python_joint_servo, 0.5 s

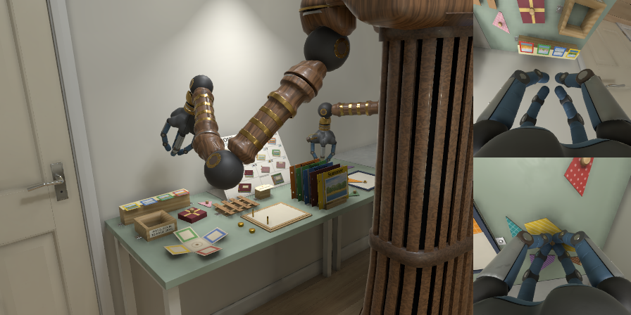R joints 52 56 -90 81 52 -81 73, 748 -335 60, 11 -2 -99, 74 -66 10, 8, tips 0 -13 178, 14 1 178, 0 15 178, -14 0 178. L joints 91 46 -79 127 31 -100 -12, 600 540 300, 46 26 -85, -83 46 -31, 24, tips 0 22 179, 22 0 179, 0 -22 179, -21 0 179. Torso joints 469. Camera -760 1005 646, 85 -46 -27, -49 -87 -5
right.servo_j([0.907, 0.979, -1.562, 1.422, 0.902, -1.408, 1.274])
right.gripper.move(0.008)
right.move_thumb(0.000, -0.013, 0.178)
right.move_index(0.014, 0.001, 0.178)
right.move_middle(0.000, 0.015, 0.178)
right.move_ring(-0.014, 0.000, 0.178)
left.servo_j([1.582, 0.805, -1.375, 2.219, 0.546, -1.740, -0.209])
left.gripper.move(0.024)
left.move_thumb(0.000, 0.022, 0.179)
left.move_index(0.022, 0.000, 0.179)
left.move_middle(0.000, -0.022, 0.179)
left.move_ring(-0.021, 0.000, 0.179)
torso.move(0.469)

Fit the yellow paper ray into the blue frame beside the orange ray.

right.servo_j([1.110, 1.027, -1.772, 1.698, 0.746, -1.257, 0.955])
right.gripper.move(0.000)
right.move_thumb(0.000, 0.001, 0.170)
right.move_index(-0.007, 0.000, 0.167)
right.move_middle(0.000, -0.004, 0.166)
right.move_ring(0.006, 0.000, 0.166)
left.servo_j([1.580, 0.806, -1.374, 2.218, 0.547, -1.741, -0.209])
left.move_ring(-0.022, 0.000, 0.179)
